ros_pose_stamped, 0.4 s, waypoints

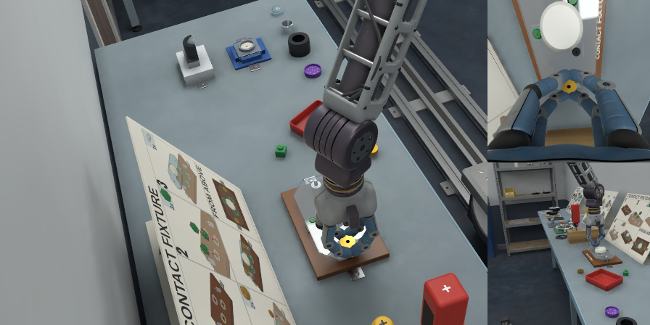R 733 289 53, 0 0 -100, -100 10 0, 0, tips 19 -4 146, 18 7 147, -18 6 146, -18 -6 146. Base. Camera 940 869 924, -8 -68 -72, -95 28 -16
pose: {position: {x: 0.7330, y: 0.2894, z: 0.0533}, orientation: {x: 0.671, y: -0.742, z: 0.000, w: 0.002}}
gripper: {position: 0.0000}
thumb: {thumb_x: 0.0186, thumb_y: -0.0039, thumb_z: 0.1464}
index: {index_x: 0.0184, index_y: 0.0070, index_z: 0.1465}
middle: {middle_x: -0.0184, middle_y: 0.0056, middle_z: 0.1463}
ring: {ring_x: -0.0184, ring_y: -0.0056, ring_z: 0.1463}
base: {forward: 0.0000, left: 0.0000, turn_left: 0.000}

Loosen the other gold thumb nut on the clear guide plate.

pose: {position: {x: 0.7335, y: 0.2887, z: 0.0533}, orientation: {x: 0.785, y: -0.620, z: 0.000, w: 0.002}}
gripper: {position: 0.0072}
thumb: {thumb_x: 0.0188, thumb_y: -0.0143, thumb_z: 0.1464}
index: {index_x: 0.0184, index_y: 0.0140, index_z: 0.1466}
middle: {middle_x: -0.0184, middle_y: 0.0137, middle_z: 0.1463}
ring: {ring_x: -0.0184, ring_y: -0.0137, ring_z: 0.1464}
base: {forward: -0.0002, left: 0.0001, turn_left: 0.000}
